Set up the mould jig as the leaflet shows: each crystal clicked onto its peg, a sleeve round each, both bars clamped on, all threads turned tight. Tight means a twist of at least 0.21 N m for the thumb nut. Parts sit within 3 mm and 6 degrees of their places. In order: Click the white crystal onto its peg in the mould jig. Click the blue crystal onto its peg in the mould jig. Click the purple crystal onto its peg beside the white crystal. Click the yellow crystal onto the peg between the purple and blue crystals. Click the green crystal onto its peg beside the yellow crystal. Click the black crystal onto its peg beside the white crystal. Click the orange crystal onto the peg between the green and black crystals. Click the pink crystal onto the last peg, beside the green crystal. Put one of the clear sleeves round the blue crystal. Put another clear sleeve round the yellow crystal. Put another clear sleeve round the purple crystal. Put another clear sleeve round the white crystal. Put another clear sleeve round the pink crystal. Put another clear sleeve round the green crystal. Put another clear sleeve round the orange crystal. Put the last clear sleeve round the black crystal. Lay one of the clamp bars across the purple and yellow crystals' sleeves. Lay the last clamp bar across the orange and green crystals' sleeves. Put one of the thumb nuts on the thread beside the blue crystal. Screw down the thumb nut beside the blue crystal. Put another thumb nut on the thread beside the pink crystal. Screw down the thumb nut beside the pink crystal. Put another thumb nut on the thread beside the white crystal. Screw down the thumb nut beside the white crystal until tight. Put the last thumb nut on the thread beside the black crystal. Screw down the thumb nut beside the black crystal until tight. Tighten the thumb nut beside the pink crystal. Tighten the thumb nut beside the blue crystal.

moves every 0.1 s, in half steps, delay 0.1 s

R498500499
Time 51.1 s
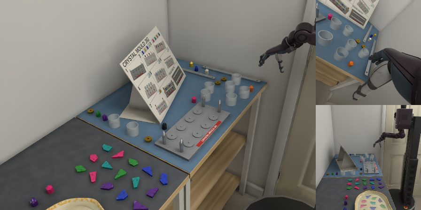C535 R614659536500600500430500571081t513490603i518589604m503590605r489590602l476588586e691617490

B501504502
B502513507
B503526514
B505539521
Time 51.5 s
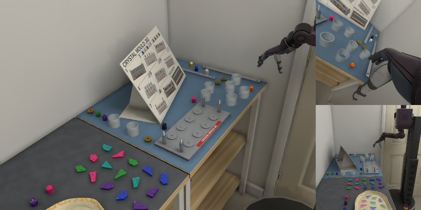C535 R611659534499600499429500570081t513490603i518589604m503590605r489590602l476588586e689617489

B507550527
B507557531
B507563534
B508565535
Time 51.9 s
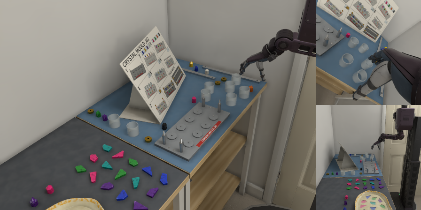C535 R585659517500600499423500564081t513490603i518589604m503590605r489590602l476588586e670618480

B508563534
B507560533
B506553529
B506543524
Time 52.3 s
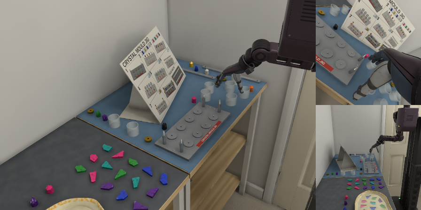C535 R558659495500600500417500556081t513490603i518589604m503590605r489590602l476588586e645617467

B505533518
B503520511
hold
hold
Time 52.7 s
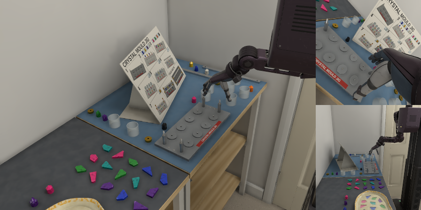C535 R546659483500600500415500552081t513490603i518589604m503590605r489590602l476588586e633617458

hold
hold
hold
hold
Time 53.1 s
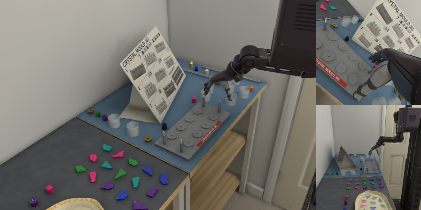C535 R547659484500600499415500553081t513490603i518589604m503590605r489590602l476588586e633617458

hold
hold
hold
R496500498
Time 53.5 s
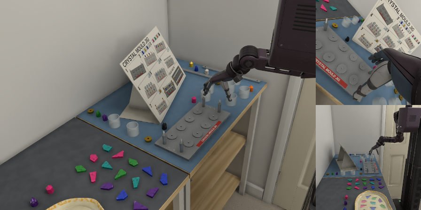C535 R547659484500600499415500553081t513490603i518589604m503590605r489590602l476588586e632617458

R489500495500498500500
R479498493499494502500
R467496492498488504500e484502526
R456496491496484505500e476502538
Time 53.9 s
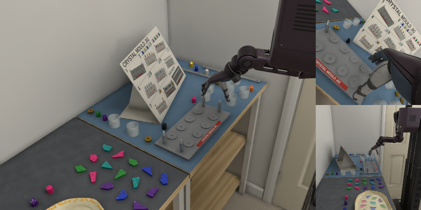C535 R544659483499600499413499550081t513490603i518589604m503590605r489590602l476588586e631618459

R448494490496482505500e467504544
R441492489496480505500e460502550
R437490489498476504500e454498558
R434488490498472504500e449492565
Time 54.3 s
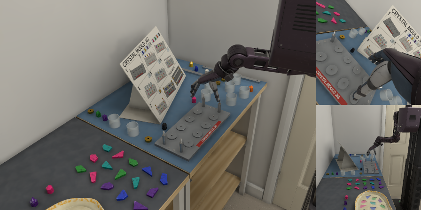C535 R533657481496600496407498538081t513490603i518589604m503590605r489590602l476588586e624619467

R434486495499470502500e444486571
R438486501501472498500e441478577
R442484511502472496500e440468580
R448482523505474494500e439458582
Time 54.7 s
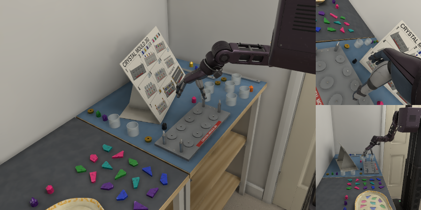C535 R520655481497600496402498518081t513490603i518589604m503590605r489590602l476588586e613616481

R455480537506476492500e441446583
R464478552509480489500e446436581
R471472568510484487500e451424579
R481466586511490485500e460416574
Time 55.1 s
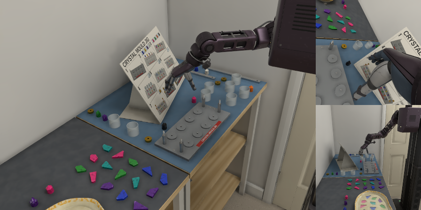C535 R511651490504600502400504501081t513490603i518589604m503590605r489590602l476588586e600606498

R490460601513498486500e470410567
R498450616513506486500e479406561
R510438625512512488500e489402554
R520430630511516490500e499402546
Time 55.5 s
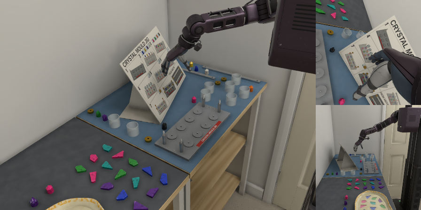C535 R510642513515598510401515502081t513490603i518589604m503590605r489590602l476588586e593588512

R530422632510522493500e510404537
R540414630506526496500e515410529
R548410627504530500500e523416521
R556408619503532503500e533422515
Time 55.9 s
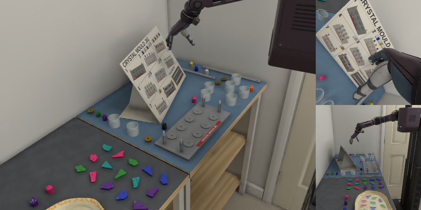C535 R517625541521597513404518519081t513490603i518589604m503590605r489590602l476588586e594568521

R562412607502532505500e538430508
R566414598500532509500e542440504
R569420586499532513500e543452502
R569426575498530514500
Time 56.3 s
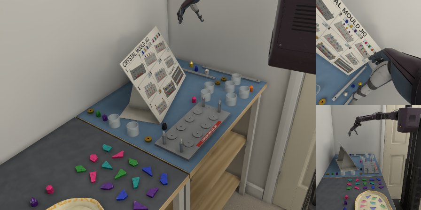C535 R530608564518598508410513541081t513490603i518589604m503590605r489590602l476588586e602553523

R567436565498528514500
R562446552496526514500
R555454543496522514500
R548460535497520512500
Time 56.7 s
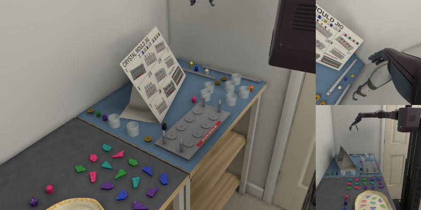C535 R543595577509600503419505558081t513490603i518589604m503590605r489590602l476588586e611548522

R539470526498516510500
R531478518498512510500
R524486511499508508500
R513490506
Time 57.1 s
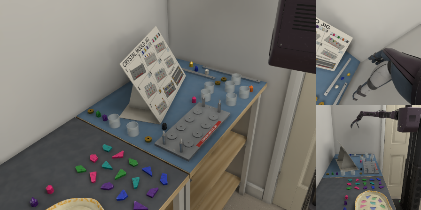C535 R551590582501600500425501566081t513490603i518589604m503590605r489590602l476588586e616548521

R504494500500502500500
R499498497
hold
hold
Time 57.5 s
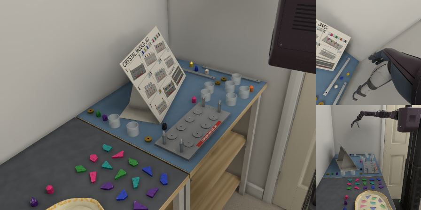C535 R552589583500600500426500567081t513490603i518589604m503590605r489590602l476588586e617548520

Re503482499
hold
R500498496
R499496493
Re505482498
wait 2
R501500498
R499506497e500508500
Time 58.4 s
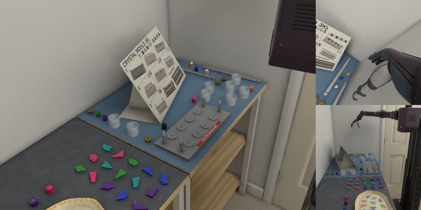C535 R552589583500600500426500567081t513490603i518589604m503590605r489590602l476588586e617548520

R500514496e500516500
R500522496e500526500
R501530498e500534500
R499538497e500540500
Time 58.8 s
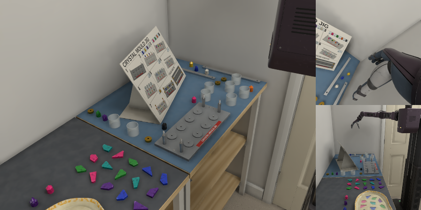C535 R552592582500600500426501567081t513490603i518589604m503590605r489590602l476588586e617551520

R499546497e500540500
R499544497e500538500
R499540497e500536500
R500534496e500534500
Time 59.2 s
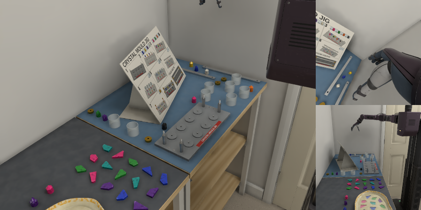C535 R552601583500600500426500567081t513490603i518589604m503590605r489590602l476588586e617559520

R500528496e500532500
R502530496e500532500
R499528497e500532500
R499530497e500532500
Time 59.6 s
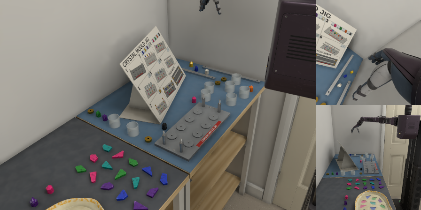C535 R552608582500600500426500567081t513490603i518589604m503590605r489590602l476588586e617566520

R499530497e500532500
R499530497e501532498
R499530497e500532500
R500530496e500532500
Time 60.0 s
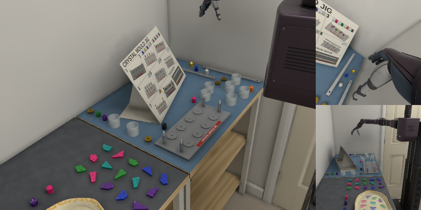C535 R552614583500600500426500567081t513490603i518589604m503590605r489590602l476588586e617572520

R502528496e500530500
R501526498e500530500
R499528497e498530499
R499528497e500530500
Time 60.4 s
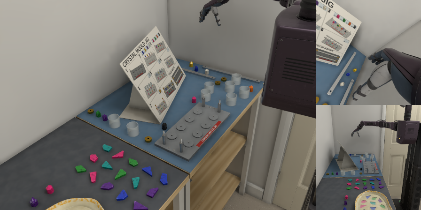C535 R552621583500600500426500567081t513490603i518589604m503590605r489590602l476588586e617579520

R499526497e500530500
R499528497e501530498
R499530497e500530500
R500528496e501530498
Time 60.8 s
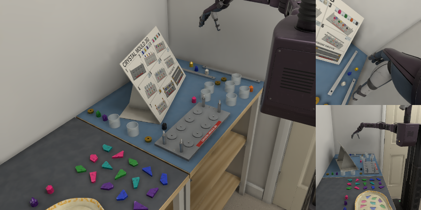C535 R552627583500600500426500567081t513490603i518589604m503590605r489590602l476588586e617585520

R499526497e501530498
R501528498e500530500
R499526497e501530498
R499528497e501530498
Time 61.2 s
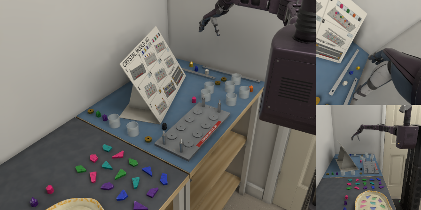C535 R552633583500600500426500567081t513490603i518589604m503590605r489590602l476588586e617591520

R499528497e501530498
R499530497e500530500
R500528496e500530500
R499526497e501530498
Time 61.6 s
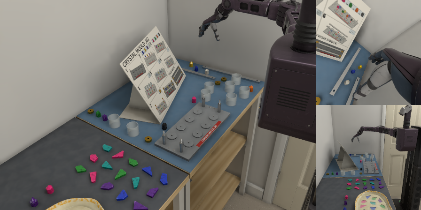C535 R552639583500600500426500567081t513490603i518589604m503590605r489590602l476588586e617597520

R501528498e501530498
R501528498e501530498
R501528498e500530500
R499526497e500530500
